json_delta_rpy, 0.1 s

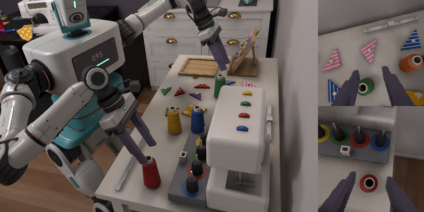R 472 -161 144, 40 13 -91, 30 -95 0, 62. L 469 362 182, 41 9 -91, 21 -98 0, 46. Base. Camera 900 -585 703, -53 63 -56, 80 59 -11

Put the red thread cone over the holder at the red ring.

{}
